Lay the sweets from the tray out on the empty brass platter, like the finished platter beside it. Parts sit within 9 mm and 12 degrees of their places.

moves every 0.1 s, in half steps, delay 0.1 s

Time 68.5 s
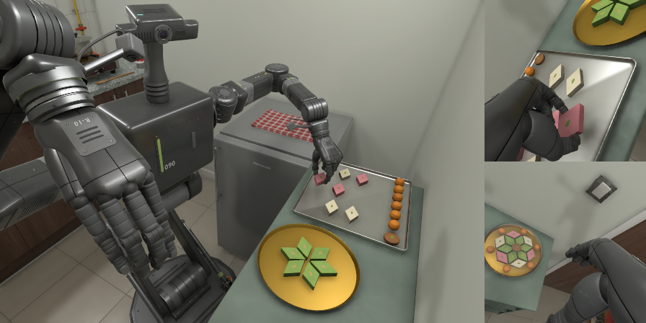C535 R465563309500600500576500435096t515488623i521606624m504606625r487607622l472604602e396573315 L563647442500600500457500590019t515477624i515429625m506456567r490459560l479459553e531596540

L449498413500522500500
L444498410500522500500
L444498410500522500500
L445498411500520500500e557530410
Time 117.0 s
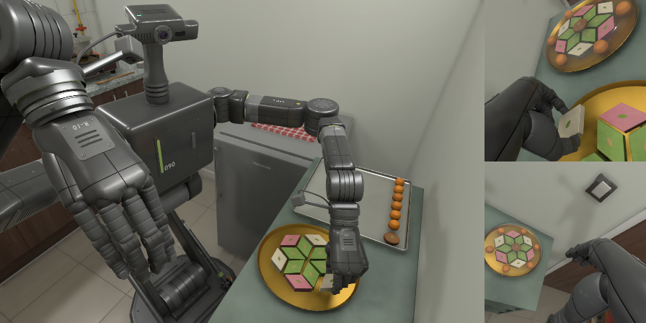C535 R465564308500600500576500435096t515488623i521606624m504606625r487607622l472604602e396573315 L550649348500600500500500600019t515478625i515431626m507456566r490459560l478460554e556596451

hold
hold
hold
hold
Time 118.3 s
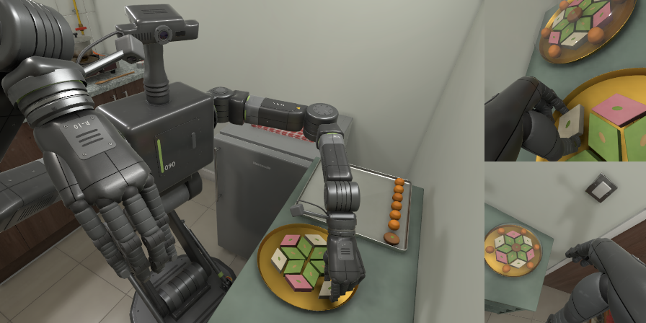C535 R465563309500600500576500435096t515488623i521606624m504606625r487607622l472604602e396573315 L550657349501600500499500600021t515479625i515430626m507456566r490459559l478460554e556600451

L501496498513498501500t500502500i500498500
L500492496528500500500t500505500i500493500m500500501r500500501l500500501
L498486496535500499500i500494499m500500504r500500503l500500502
L497488501535500499500t500502499i500496499m500500506r500500504
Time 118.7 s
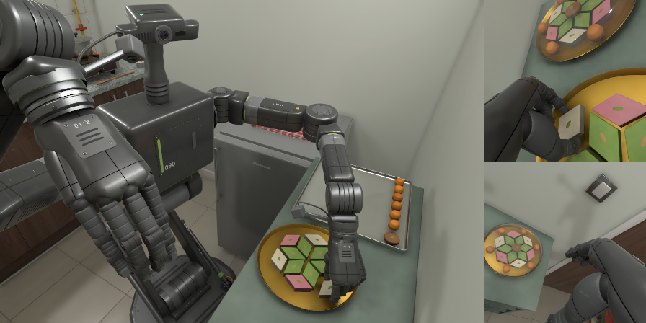C535 R465563309500600500576500435096t515488623i521606624m504606625r487607622l472604602e396573315 L550657349500600509499491600025t515482625i515427626m507456566r490459559l478460554e554599446

L496490514523500500500m500500506l500500502
L499494525t500499500r500500503e501486503
L502496529t500499500i500501500l500500502
L502498524i500501500m499500501r500500502
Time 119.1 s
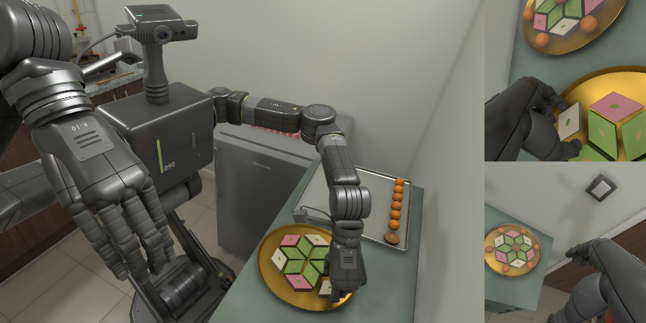C535 R465564308500600500576500435096t515488623i521606624m504606625r487607622l472604602e396573315 L550656351500597526499474597029t515484624i515423625m507457573r490460563l478460556e552595440

Lr500500502l500500502
L500498504l501500501
hold
Ll501501501
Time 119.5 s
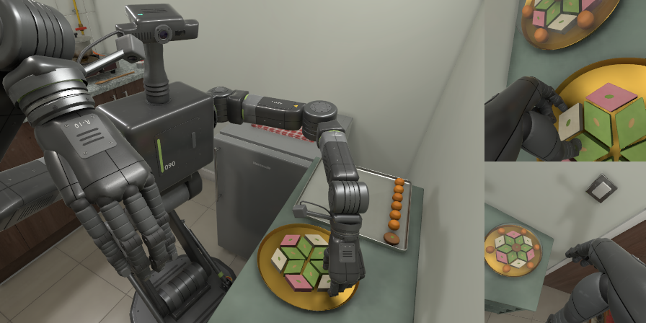C535 R465563309500600500576500435096t515488623i521606624m504606625r487607622l472604602e396573315 L550656354500597526499474597028t515483624i515424625m506457574r490460566l478460558e553595443

hold
L501488503
L500472500
L503458502500498500500t500499500i500502500
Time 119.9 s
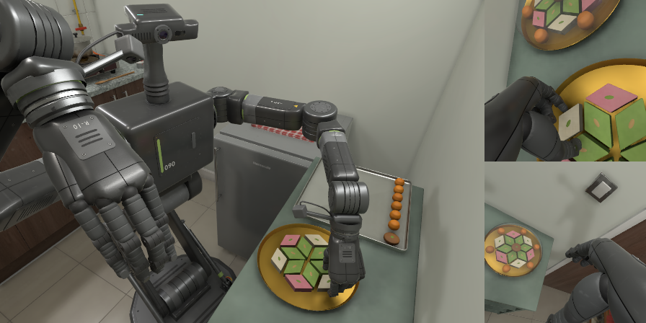C535 R465563309500600500576500435096t515488623i521606624m504606625r487607622l472604602e396573315 L550655354500597526499474597028t515483624i515424625m506457574r490460566l479461559e553595443

L509456508497494501500t501494499i501506499m500500499r500500498l500500499
L527466525495488501500t500499500i500501500m500500501r500500499l500500501
L548482541491484499500t500495500i500505500m500500499r500500498l500500499
L570494559489482498500t500501501i500499501m500500501r500500501l500500501e524496570
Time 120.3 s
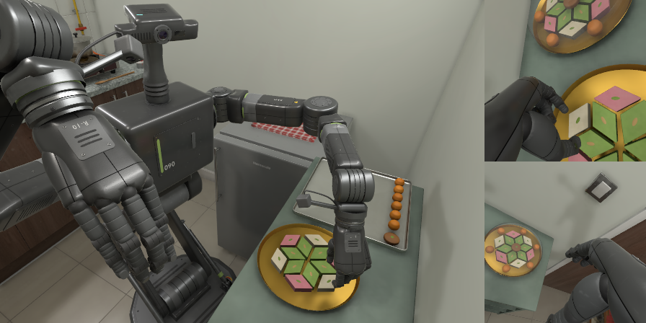C535 R465563308500600500576500435096t515488623i521606624m504606625r487607622l472604602e396573315 L552648355499597524495476597022t515479624i516427625m506457573r490460565l479461559e554591445

L583498569489480498500t500497500i500504500m501500500r499500500l500500499e524500579
L589498574489480498500t500502500i500499500m500500501r500500501l500500501e520502581
L590500575489478498500t500501500
L590498575491480499500
